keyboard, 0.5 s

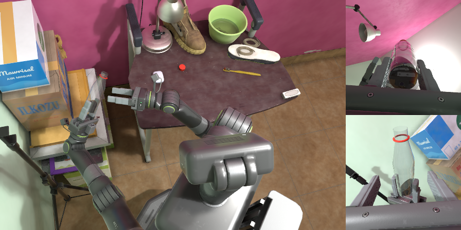R -116 998 565, -100 -1 9, 7 64 77, 80. L -192 1032 544, 37 -73 58, -45 -69 -57, 44. Camera 1980, 9 89 44, 99 -10 0

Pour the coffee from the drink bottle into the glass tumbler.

R> a54 f2 w5 x7 L> x4
